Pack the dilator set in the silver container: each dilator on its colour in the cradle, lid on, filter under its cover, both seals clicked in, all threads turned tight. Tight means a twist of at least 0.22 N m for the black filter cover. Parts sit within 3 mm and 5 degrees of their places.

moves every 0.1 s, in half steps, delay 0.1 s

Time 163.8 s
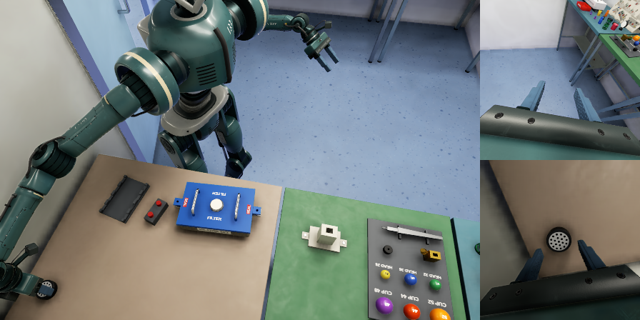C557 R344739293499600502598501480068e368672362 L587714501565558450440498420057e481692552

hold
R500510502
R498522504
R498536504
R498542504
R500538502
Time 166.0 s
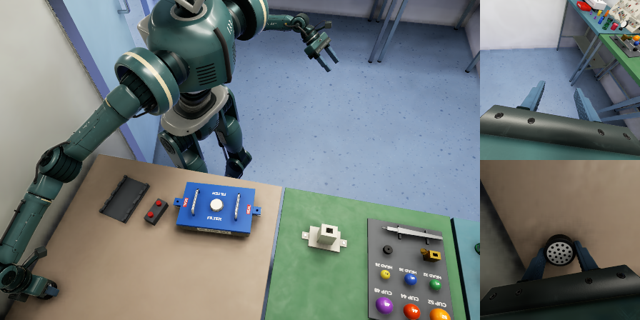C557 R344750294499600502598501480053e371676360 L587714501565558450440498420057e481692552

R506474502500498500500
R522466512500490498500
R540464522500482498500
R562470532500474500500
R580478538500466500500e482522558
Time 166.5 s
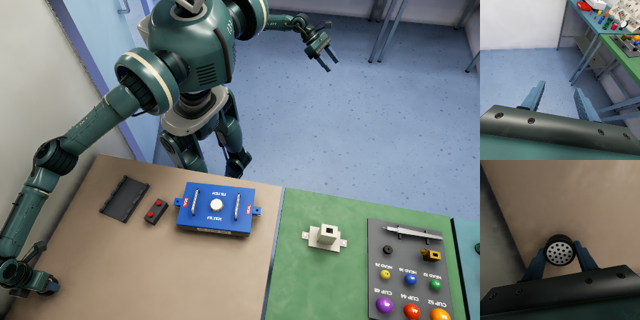C557 R350742297499600501599501490053e365675370 L587714501565558451440499420057e481692552

R588484542502462498500e496536552
R588486542502462498500e502536544
R588486542500462500500e500524538
R588484542500462500500e496512532
R590484544502462498500e494504524
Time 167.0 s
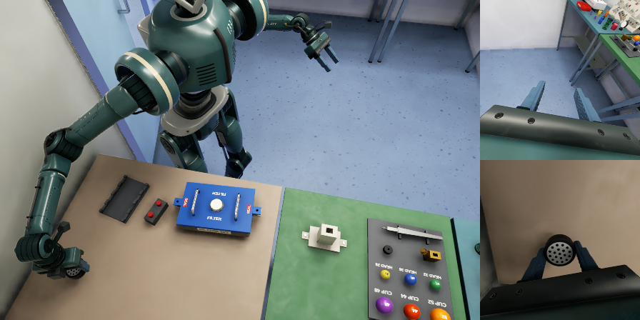C557 R373737308498600501597502524053e364682382 L587714501565558451440499420057e481692552

R590486544502462498500e496500516
R590486542502462498500
R590486542500462498500
R588486544500462498500
R588484544502462498500
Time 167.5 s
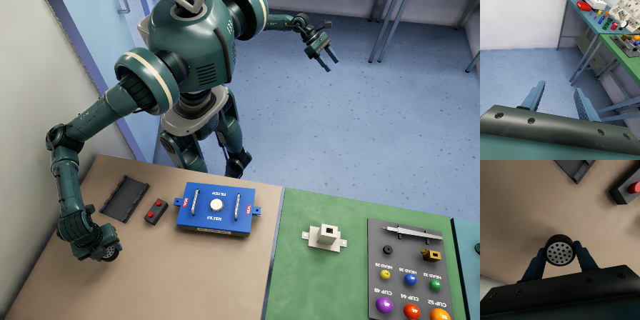C557 R397733320499600500582501557053e363682385 L587714501565558451440499420057e481692552

R588484542502462500500
R588484542500462500500
R586484542500464498500
R588484542502464498500
R588484542502462500500
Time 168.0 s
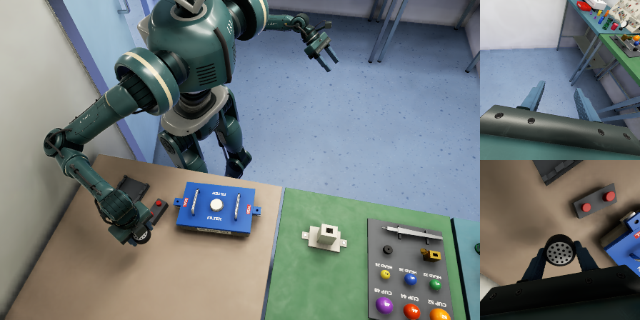C557 R421728332499600500557500582053e365680377 L587714501565558451440499420057e481692552

R588484542500462500500e520482432
R586484542500464498500e528476424
R586484542500464498500
R586486542500462498500
R582490540502464498500
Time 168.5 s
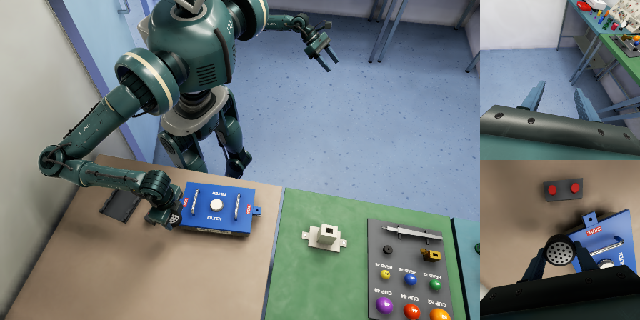C557 R445724344499600500525500597053e374673354 L587714501565558451440498420057e481692552

R566496532502472500500
R548500520500480500500
R538502516500484498500e540504472
R538504516502482498500e538548492
R548508522500478500500e552582500
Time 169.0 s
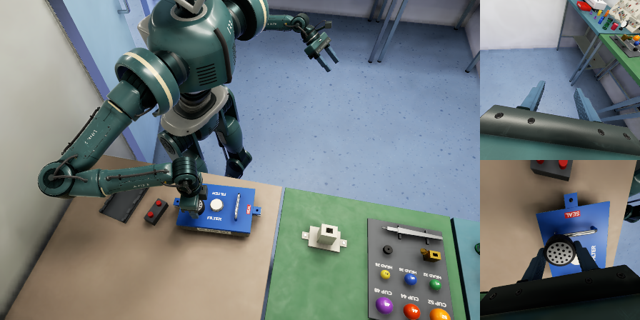C557 R460724351499600500501500600053e387669341 L587714501565558451440499420057e481692552

R560514528500472500500
R552512524500476500500
R532510516500482500500
R514506508500458498500
R504502502500422498500
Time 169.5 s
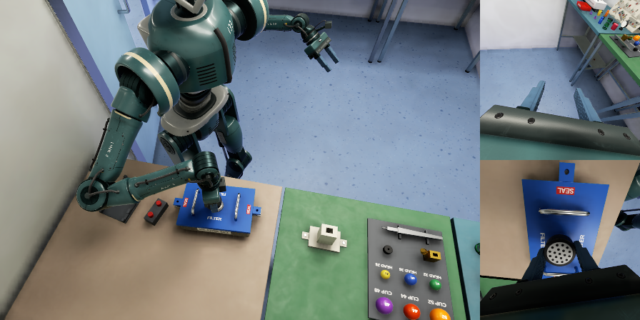C557 R472727357499600500471499596053e400684341 L588714501565558451440498420057e481692552

R500500500500404500500
R500500500500400500500
R500500500500400500500
R500498500500400500500
R500498500500398500500
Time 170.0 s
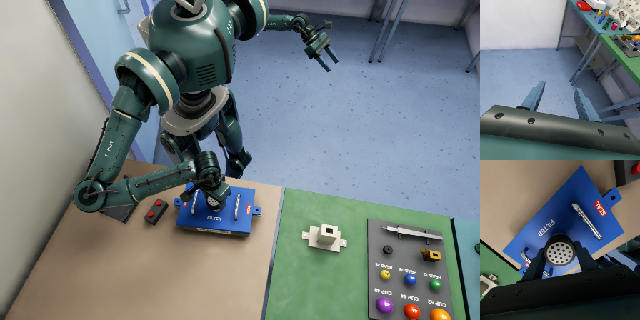C557 R472727357499600501410499543053e400678337 L587714501565558451440498420057e481692552

R500500500500398500500
R500500500500398500500
R500500498500400500500
R500500500500400500500
R500500500500398500500
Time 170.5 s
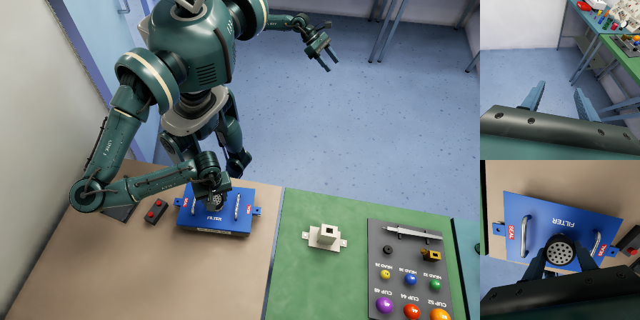C557 R472727357499600500418499443053e400673335 L587714501565558451440498420057e481692552

R500500500500398500500
R500500500500400500500
R500500500500400500500
R500500500500406500500
R500500500500436500500
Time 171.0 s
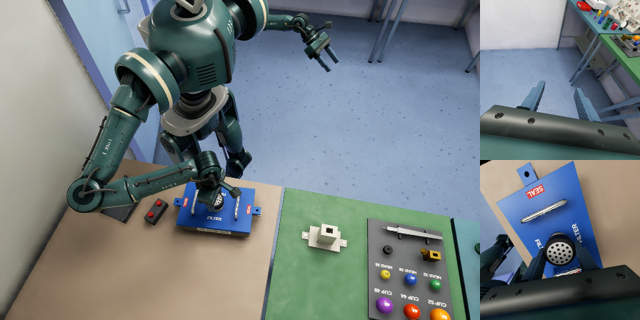C557 R472727357499600500490500401053e401671334 L587714501565558451440498420057e481692552

R500500500502470500500
hold
R500498500500498500500
hold
R500500500
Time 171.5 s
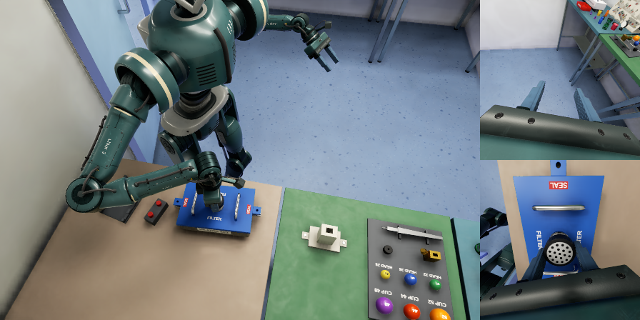C557 R472727357499600501512501401053e401670334 L587714501565558450440498420057e481692552

hold
hold
R502510500
R502520502500500498500
R502526502
R500526500
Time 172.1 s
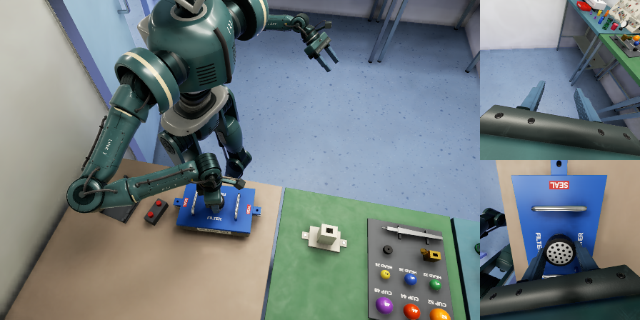C557 R472730357500600501512501401053e401671334 L587714501565558450440498420057e481692552

R500522500
R500516500500506500500
R500510502500542500500
R500504502502580502500
R500502500502598500500
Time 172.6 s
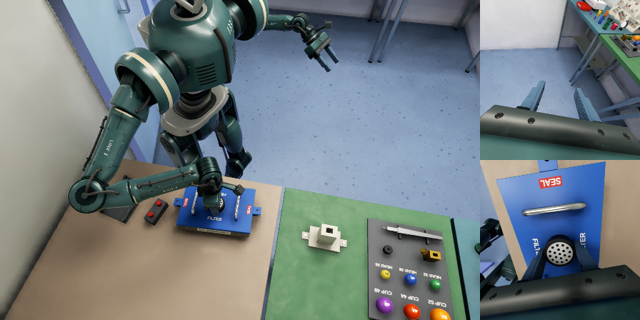C557 R473734357500600500481500402053e401673335 L587714501565558450440498420057e481692552

R500502500502602500500e496518510
R500502500502602500500
R500502500502600500500
R500502500502600500500
R500502500502602500500
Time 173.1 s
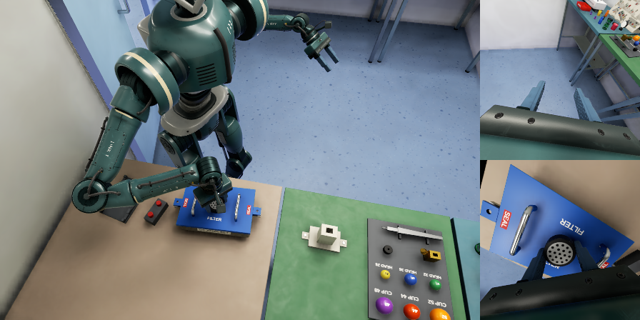C557 R473734357500600500409500458053e400678337 L588714501565558450440498420057e481692552

R500502500502602500500
R500502500502600500500
R500502500502600498500e494522516
R500502500502602498500
R500502502502602498500
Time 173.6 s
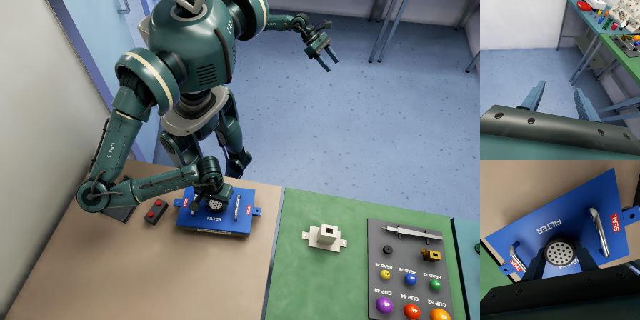C557 R473734357499600500414499551053e400684341 L588714501565558450440498420057e481692552

R500502502502600498500
R500502502502600498500
R500502502502600498500
R500502502502600498500e496532528
R500502502502600498500e494518518
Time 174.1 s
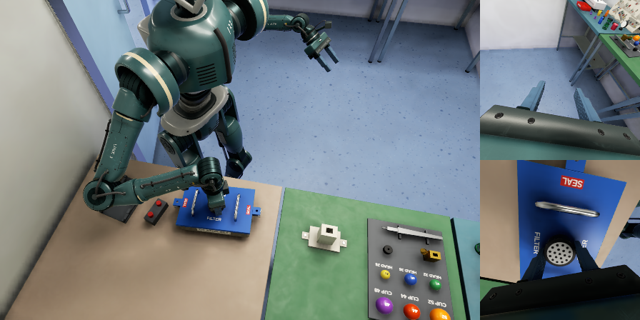C557 R472734357499600500500500600053e400691346 L588714501565558450440499420057e481692552

R500502502500602498500e494506508
R500502502500602498500e494500502
R500502500500600498500e494498500
R500502500500600498500e496502504
R500502500500602498500e496498500
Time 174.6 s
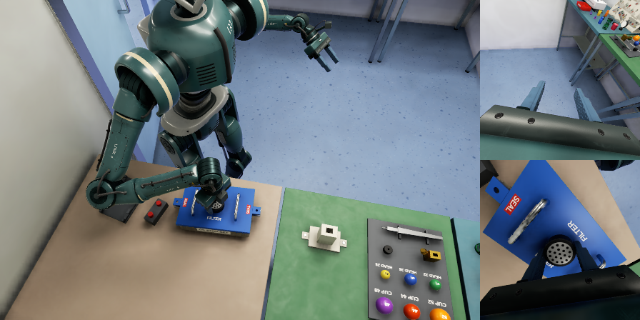C557 R472734357499600501582500557053e400692347 L588714501565558450440498420057e481692552

R500502502500602498500e496500502
R500502502500600498500e496500502
R502502500500592498500e498502504
R502502500500558498500
R502502500500522500500
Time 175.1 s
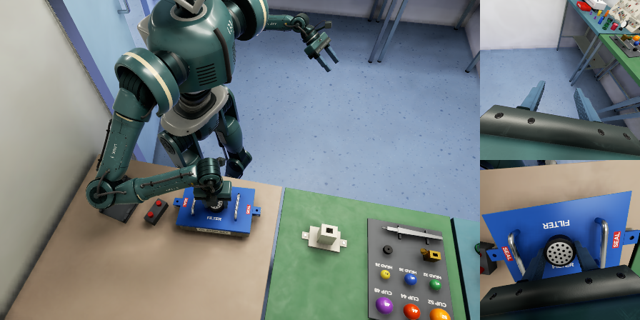C557 R472734357499600501599501489053e399693348 L587714501565558450440499420057e481692552

hold
hold
R500502502498498498510
R500502502500498498509
hold
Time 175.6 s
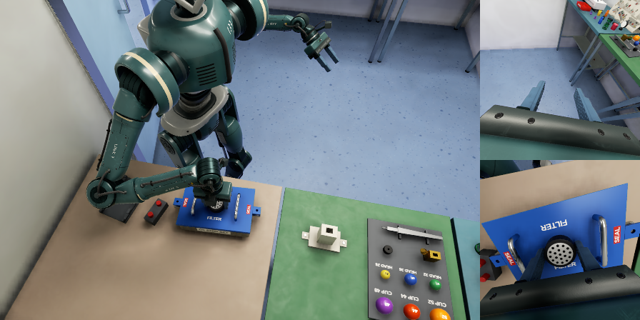C557 R472735357500600501599500487062e399693348 L588714501565558451440498420057e481692552

hold
R500500498498492500500
R500500498498456500500
R500500500500416500500
R500500500500398500500
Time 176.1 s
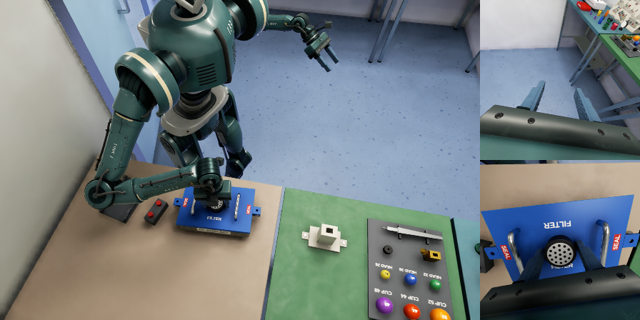C557 R472735357500600501598500520062e399690346 L587714501565558450440498420057e481692552

R500500500500396500500
R500498500500394500500
R500498500500394500500
R500500500500396500500
R500500500500396500500
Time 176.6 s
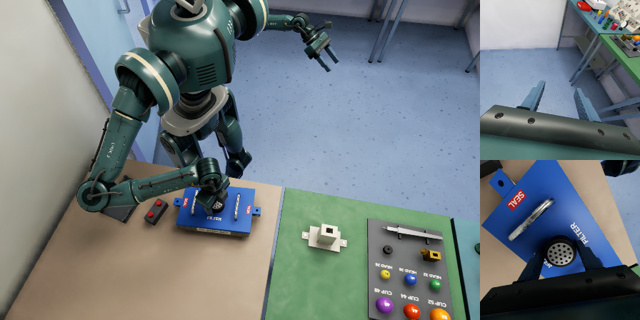C557 R472734357499600501537499593062e399682340 L587714501565558451440498420057e481692552

R500500500500394498500
R500500500500394498500
R500500500500394500500
R500500500498396500500
R500500500498394500500
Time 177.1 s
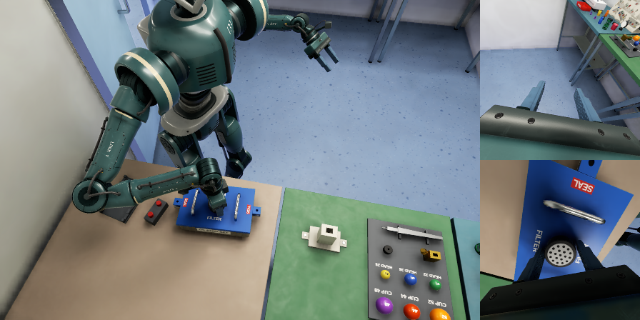C557 R472735357500600501434499575062e400677337 L588714501565558451440498420057e481692552

R500500500500394500500
R500498500500394500500
R500500500500396500500
R500500500500396498500
R500500500500394498500
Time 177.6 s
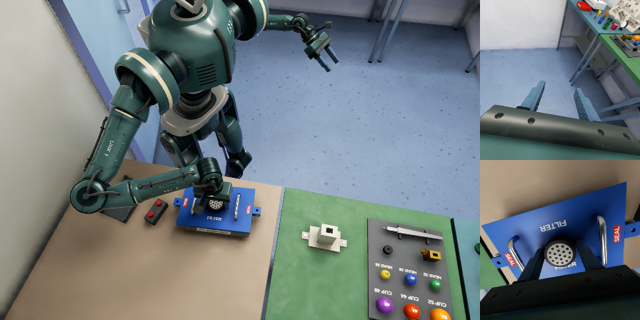C557 R472734357500600501400500496062e401673335 L588714501565558451440498420057e481692552

R500500500500394500500
R500500500498394500500
R500500500498394500500
R500498500500394500500
R500498498500396500500
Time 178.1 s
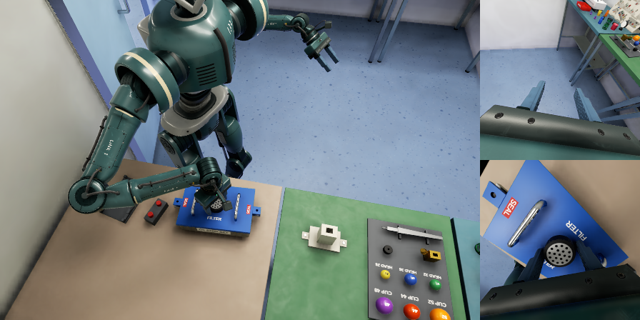C557 R472734357500600501450500413062e402671334 L587714501565558450440498420057e481692552

R500500500500402500500
R500500500500438500500
hold
hold
R500500500500500500460
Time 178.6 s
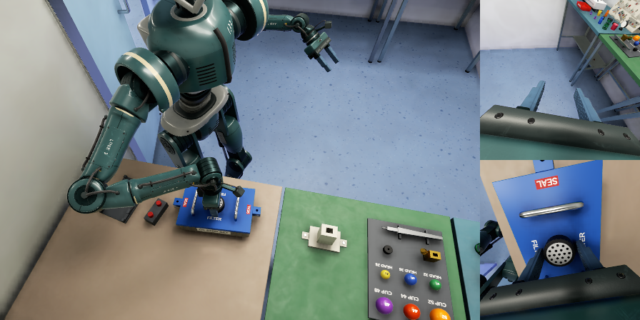C557 R472734357499600501495501400062e402670333 L587714501565558450440498420057e481692552

R500500500500500500460
R500500500500500500460
R500500500500500500490
R500500500500508500490
R500500500500544500490
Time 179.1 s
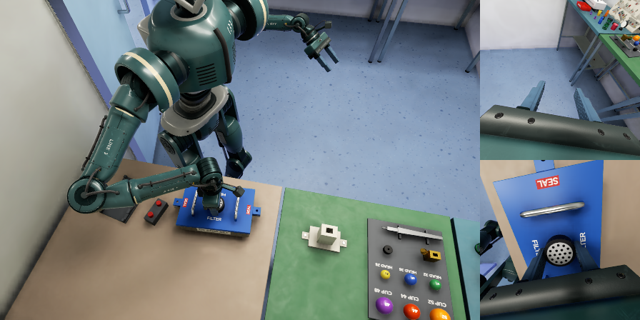C557 R472734357499600501493501400053e402670333 L588714501565558450440498420057e481692552

R502502500500584500500
R500502500500602500500
R500502500500604500500
R500502500500604500500
R500504500502604500500
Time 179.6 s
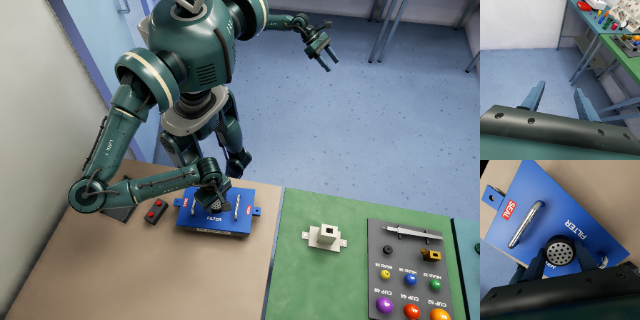C557 R472734357499600501413500451053e401672334 L587714501565558450440498420057e481692552

R500504500502604500500
R500504500500604500500
R500504500502604500500
R500504500502604500500
R500506500500604500500
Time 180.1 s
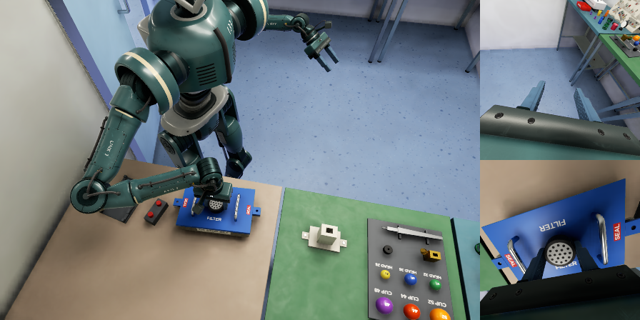C557 R473734357499600500407499537053e401675336 L588714501565558450440498420057e481692552

R500506500502604500500
R500506500502604500500
R500506500502604500500
R500506500502606500500
R498508502502606500500
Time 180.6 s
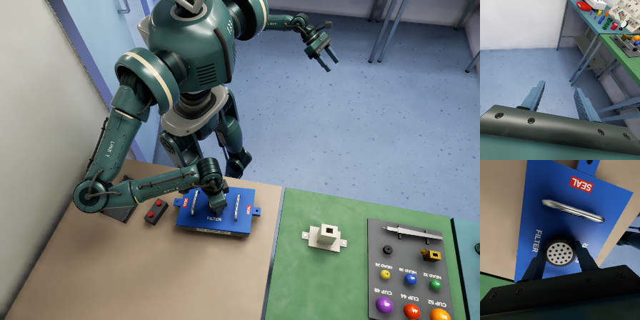C557 R473735357499600500480499598053e400679338 L587714501565558450440498420057e481692552

R498508502502604500500
R500508502502596500500
R500508502500560500500
R500508502500522498500
hold
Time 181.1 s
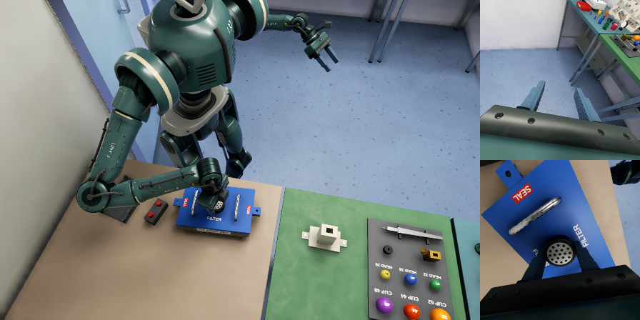C557 R473735357499600500545500590053e400682340 L587714501565558450440498420057e481692552

hold
R500508502502530500500
R500508502502562500500
R500508502500574498500
R500508502502576500500
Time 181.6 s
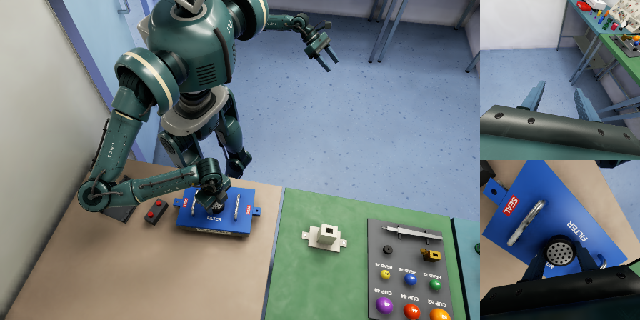C557 R472735357499600500574500567053e399685342 L587714501565558450440498420057e481692552

R500508502502576500500
R500508502500570498500
R500508502500544498500
hold
hold
